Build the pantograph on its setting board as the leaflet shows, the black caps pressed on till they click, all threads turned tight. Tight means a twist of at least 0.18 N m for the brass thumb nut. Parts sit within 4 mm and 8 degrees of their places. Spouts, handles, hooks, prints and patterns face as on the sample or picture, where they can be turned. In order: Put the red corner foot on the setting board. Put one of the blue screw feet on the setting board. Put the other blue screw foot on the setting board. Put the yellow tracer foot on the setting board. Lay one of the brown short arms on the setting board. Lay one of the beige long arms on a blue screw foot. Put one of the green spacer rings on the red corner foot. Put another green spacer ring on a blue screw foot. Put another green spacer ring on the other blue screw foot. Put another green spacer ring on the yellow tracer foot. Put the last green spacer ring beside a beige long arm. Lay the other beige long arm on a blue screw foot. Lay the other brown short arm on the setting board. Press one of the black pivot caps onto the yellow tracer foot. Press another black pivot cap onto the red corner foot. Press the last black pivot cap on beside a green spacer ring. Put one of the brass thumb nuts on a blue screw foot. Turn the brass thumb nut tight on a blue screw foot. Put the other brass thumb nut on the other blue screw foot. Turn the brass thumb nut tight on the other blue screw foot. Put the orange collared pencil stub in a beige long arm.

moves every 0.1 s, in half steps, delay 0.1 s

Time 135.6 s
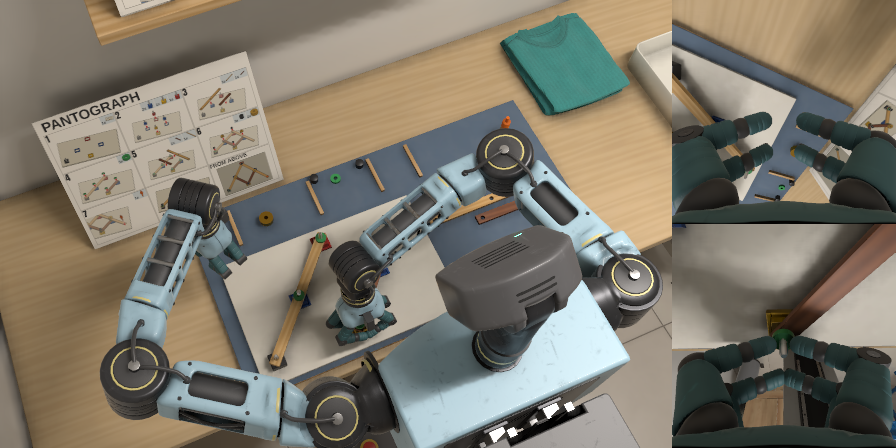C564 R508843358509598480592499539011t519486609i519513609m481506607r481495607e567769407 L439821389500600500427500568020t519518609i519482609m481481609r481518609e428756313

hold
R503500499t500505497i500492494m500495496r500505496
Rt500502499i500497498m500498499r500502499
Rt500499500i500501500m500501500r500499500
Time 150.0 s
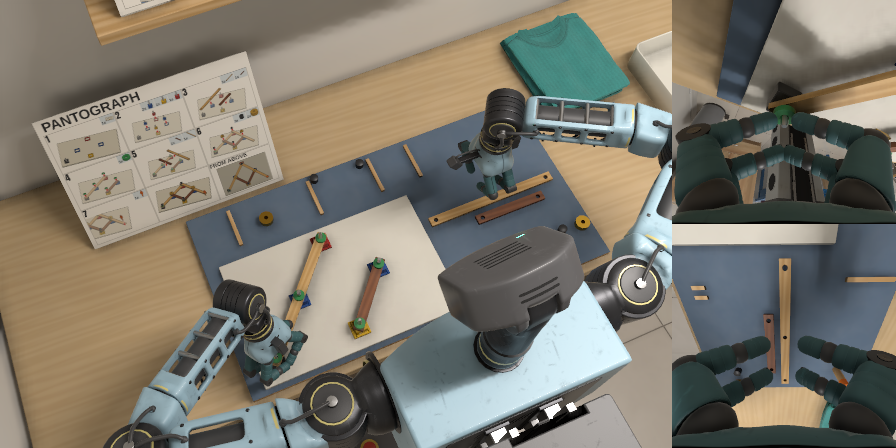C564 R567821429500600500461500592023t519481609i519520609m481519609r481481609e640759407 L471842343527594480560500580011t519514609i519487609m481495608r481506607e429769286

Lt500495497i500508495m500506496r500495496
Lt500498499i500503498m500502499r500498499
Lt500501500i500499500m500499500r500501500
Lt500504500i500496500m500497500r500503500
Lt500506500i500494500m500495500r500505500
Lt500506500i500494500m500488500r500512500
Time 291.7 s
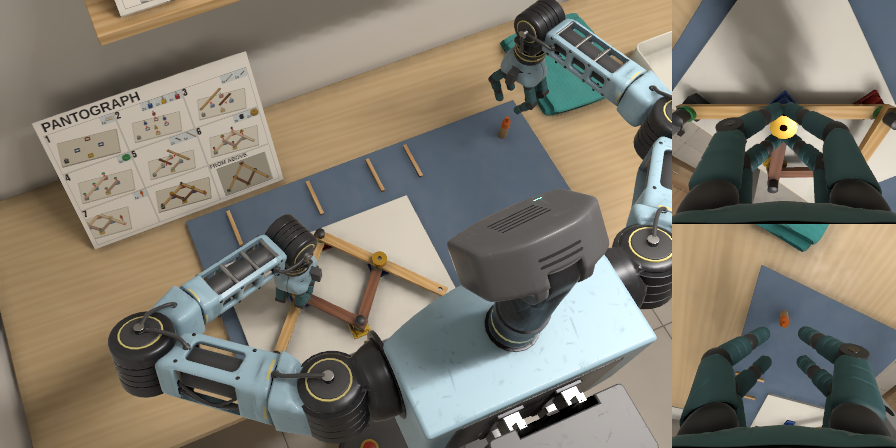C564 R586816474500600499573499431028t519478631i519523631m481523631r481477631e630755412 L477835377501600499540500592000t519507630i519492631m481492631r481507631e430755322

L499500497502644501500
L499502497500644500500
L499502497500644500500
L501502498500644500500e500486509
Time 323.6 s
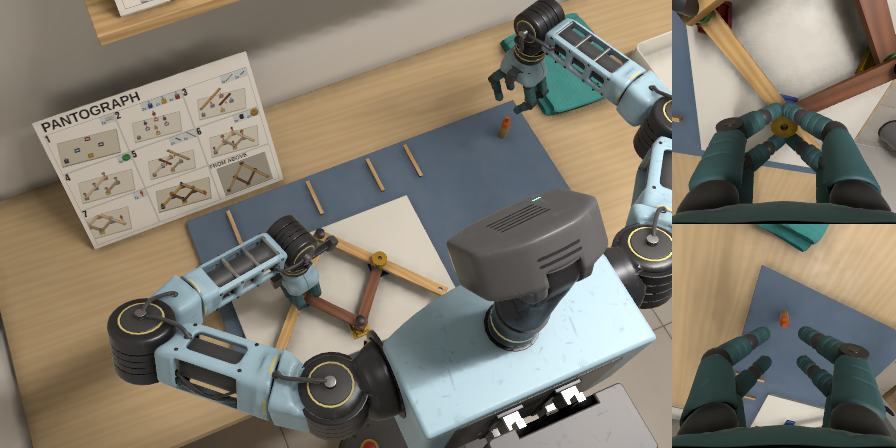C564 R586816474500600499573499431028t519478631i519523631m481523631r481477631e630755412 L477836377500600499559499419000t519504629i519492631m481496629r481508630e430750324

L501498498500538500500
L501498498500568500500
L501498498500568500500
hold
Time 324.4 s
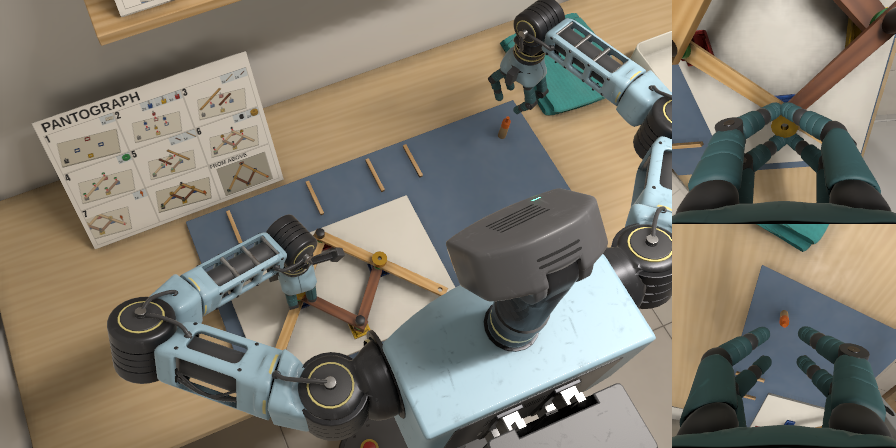C564 R586816474500600499573499431028t519478631i519523631m481523631r481477631e630755412 L477836377500600499530499404000t520503629i519491631m481497629r481509630e430749325

L502498496500526500500
L502498496500548500500e500492504
L502498496500548500500
hold
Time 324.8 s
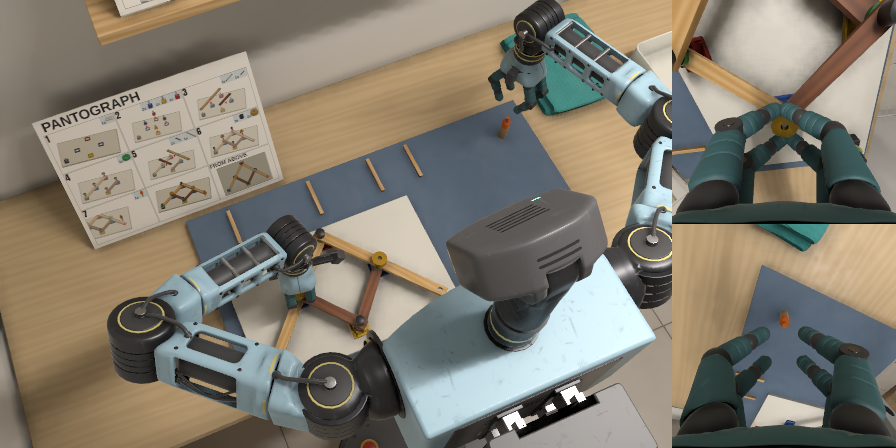C564 R586816474500600499573499431028t519478631i519523631m481523631r481477631e630755412 L477836377500600499520499402000t520502628i519490631m481497629r481509630e430749325

hold
hold
hold
hold
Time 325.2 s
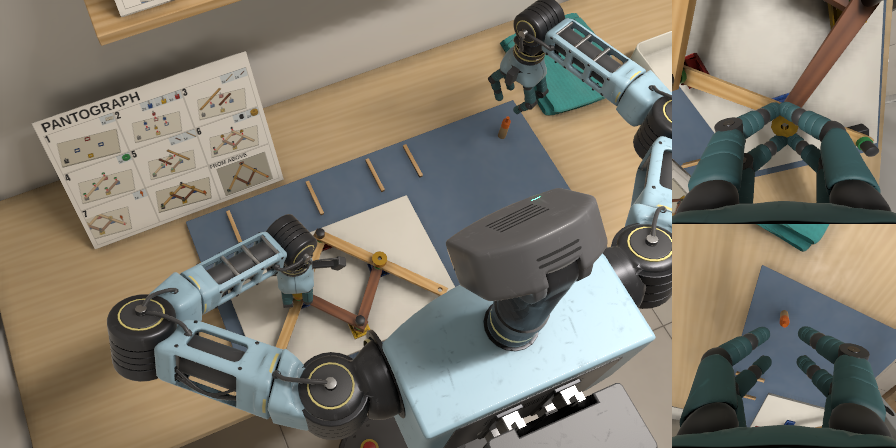C564 R586816474500600499573499431028t519478631i519523631m481523631r481477631e630755412 L477836377500600499507499400000t521501628i519490631m481498628r481509630e430749325

L502500496500526500500
L502500496501548498500
L502498496501548498500
hold
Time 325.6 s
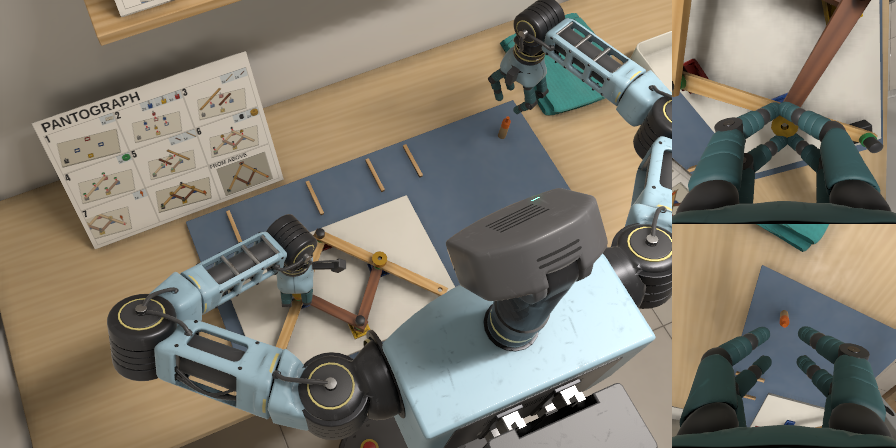C564 R586816474500600499573499431028t519478631i519523631m481523631r481477631e630755412 L477836377500600499498499400000t521501628i519490631m481498628r481509631e430748325

L501498494
hold
Lt498498499
hold
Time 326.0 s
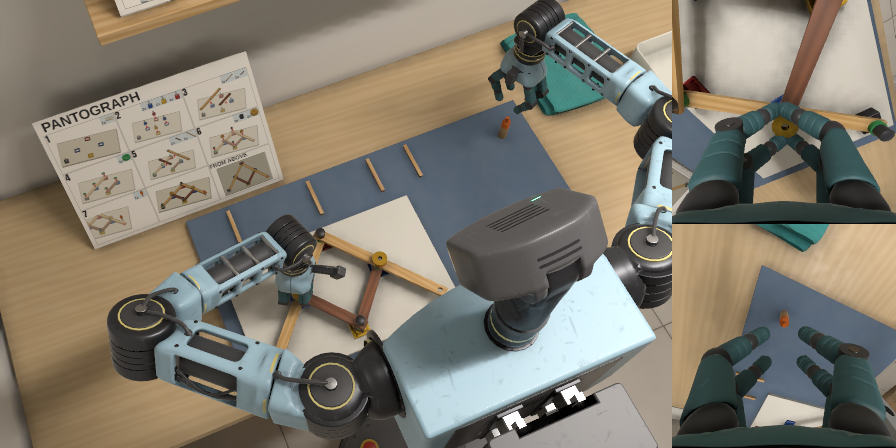C564 R586816474500600499573499431028t519478631i519523631m481523631r481477631e630755412 L477836377501600500485500401000t520501628i519491631m481498628r481509630e430748325

L500500496500508500500t498497499
L500500496500538500500
L502500496502566501500
L502498496502564501500
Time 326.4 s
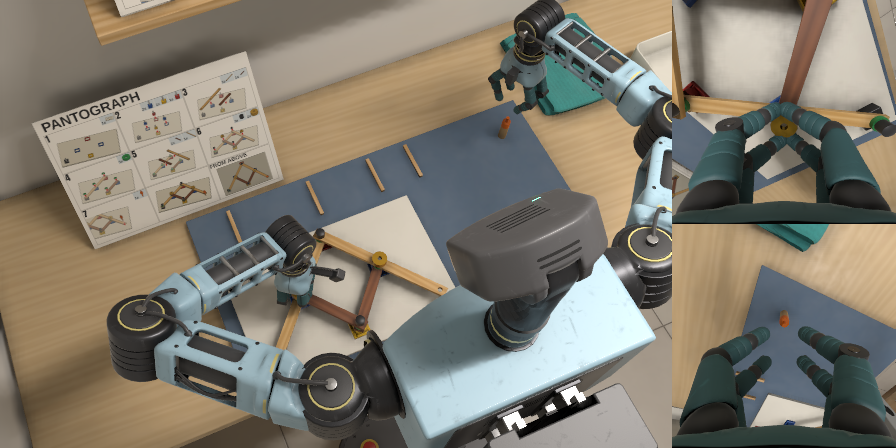C564 R586816474500600499573499431028t519478631i519523631m481523631r481477631e630755412 L477836377501600500475500403000t520501628i519492631m481498628r481508630e430748325

hold
hold
L500498496
hold
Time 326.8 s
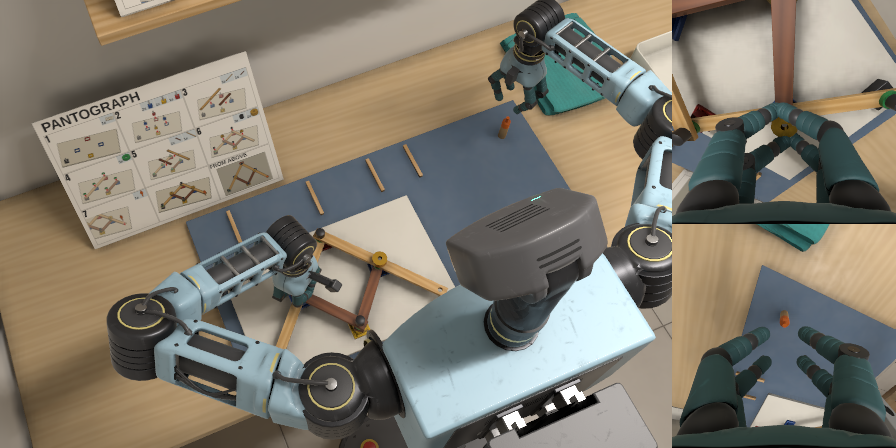C564 R586816474500600499573499431028t519478631i519523631m481523631r481477631e630755412 L477836377501600500454500411000t520499627i519491631m481502626r481510631e430748325

hold
L500498496499520502500e504492511
L500498496500534500500
L500498496500534500500
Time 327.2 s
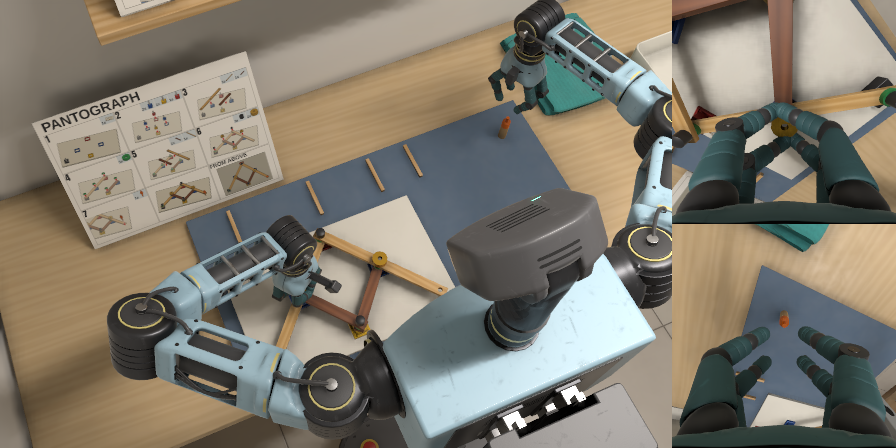C564 R586816474500600499573499431028t519478631i519523631m481523631r481477631e630755412 L477836377501600500452500412000t520498627i519491631m481502626r481510631e430747325

hold
hold
hold
hold
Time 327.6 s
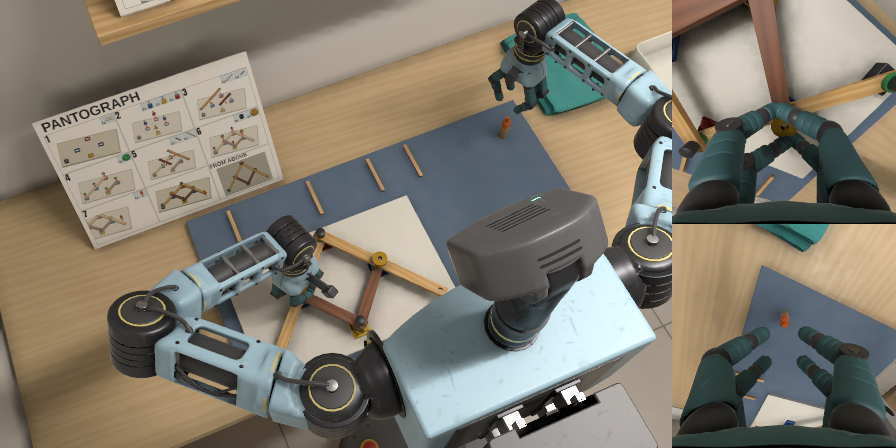C564 R586816474500600499573499431028t519478631i519523631m481523631r481477631e630755412 L477836377501600500440500420000t520497626i519490632m481503625r481511631e430747326

Lt498501501i500516493m500501500r500485493
Lt499501501
L500500496500498500500t499505502i500511494m500496502r500490495
L500500496500494500500t499514504i500500498m500486505r500500499
L500500496500486500500t499519505i500494499m500480506r500506500
L500500496499476502500t499521505i500493500m500477506
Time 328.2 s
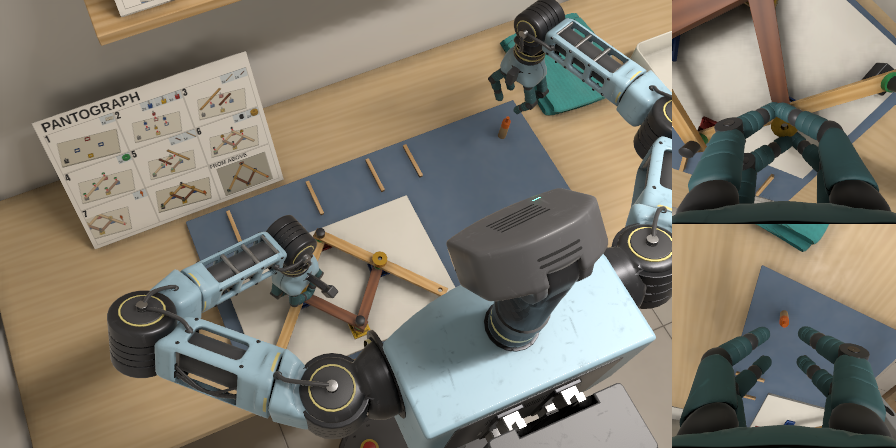C564 R586816474500600499573499431028t519478631i519523631m481523631r481477631e630755412 L477836377501600500441500420000t520498626i519490632m481503625r481511631e430747326

L500500496499446502500t499524506i500492500m500474507r500506500
L500502496499412502500t499524505i500496500m500472507
L500504496500386500500t498520503m500472506
L501500498500374500500t499502500m500485502
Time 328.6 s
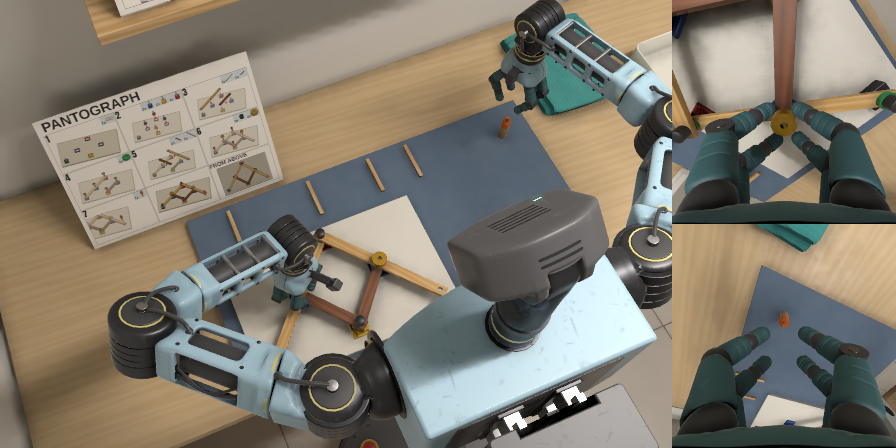C564 R586816474500600499573499431028t519478631i519523631m481523631r481477631e630755412 L477835377500600499462500408021t520519631i519482631m481486630r481517631e430747326

L499500497500370500500t499494500m500502500e498508495
L501498498500370500500t500492499m500509499
L499500497500370500500t500495499m500510499
L501500498500368500500
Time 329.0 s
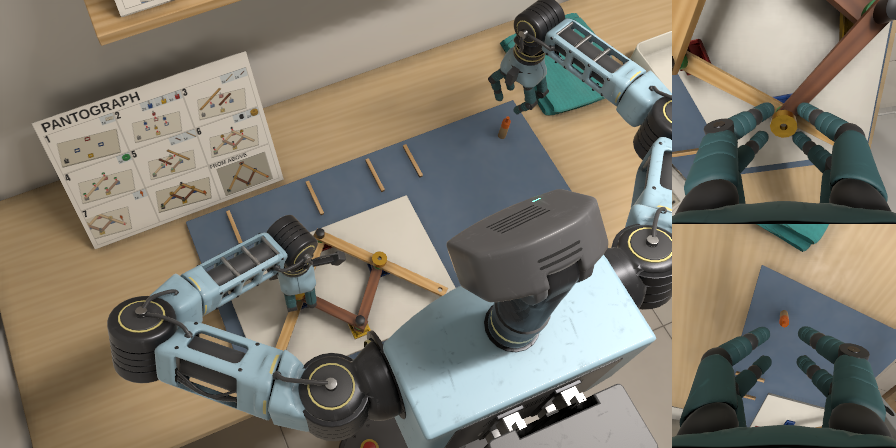C564 R586816474500600499573499431028t519478631i519523631m481523631r481477631e630755412 L477836377500600499530499405022t518520632i519482631m481476632r481518631e430749325

L499500497502368501500t500499500
L499498497500368500500e500508496
L499498497500368500500
L501498498500376500500
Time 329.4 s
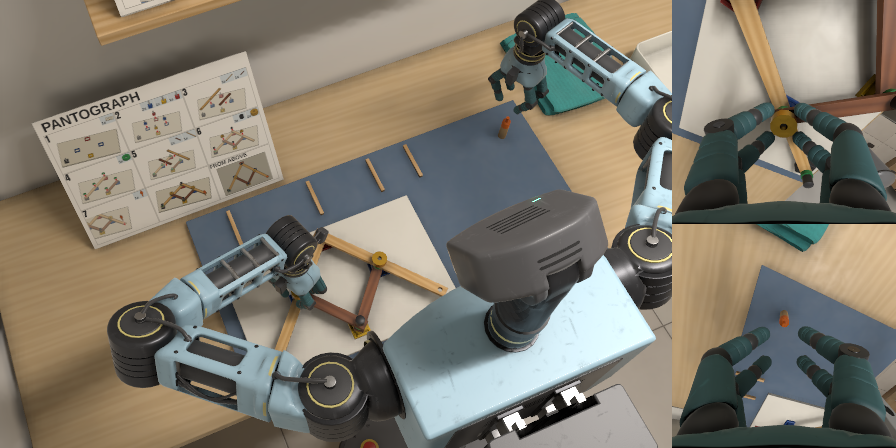C564 R586816474500600499573499431028t519478631i519523631m481523631r481477631e630755412 L477836377501600499585499448020t519518631i519482631m481482631r481518631e430751324

L501500498500408500500
hold
hold
hold
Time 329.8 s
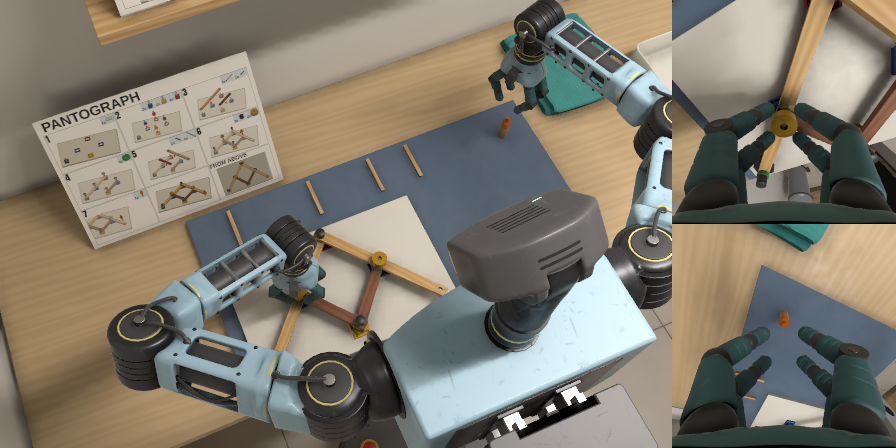C564 R586816474500600499573499431028t519478631i519523631m481523631r481477631e630755412 L477835377501600499600499501020t519518631i519482631m481482631r481518631e430752323

hold
hold
L501498498500504500500t500495500i500505500m500505500r500495500
L501498498500508500500
L501498498500514500500t500495500i500505500m500505500r500495500
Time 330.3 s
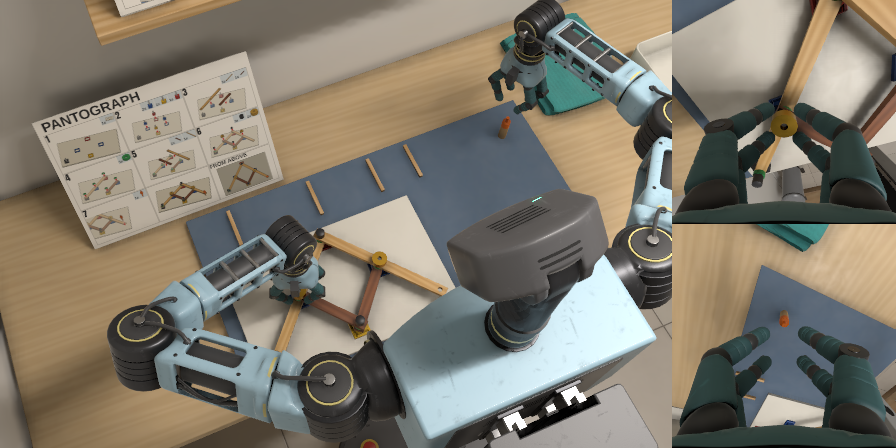C564 R586816474500600499573499431028t519478631i519523631m481523631r481477631e630755412 L477836377501600499600499503019t519517631i519483631m481483631r481517631e430752323

L501500498500522500500t500495500i500505500m500505500r500495500
L501500498502544501500t500495500i500505500m500505500r500495500
L501500498502566501500t500495500i500505500m500505500r500495500
L499498497500582500500t500495500i500506500m500505500r500494500
